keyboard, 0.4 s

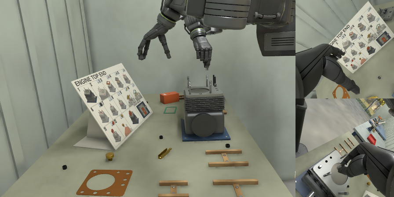R 226 179 1054, 1 100 0, 14 0 -99, 0, tips 12 30 105, 13 48 106, 6 37 54, -9 35 48, -18 34 44. L 19 113 935, 0 100 0, 91 0 -42, 81, tips 13 10 103, 18 -89 104, 3 -90 105, -11 -90 102, -24 -88 86. Base. Camera 1184, -2 27 96, 100 8 0

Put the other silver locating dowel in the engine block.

R> a30 f32 s60 e2
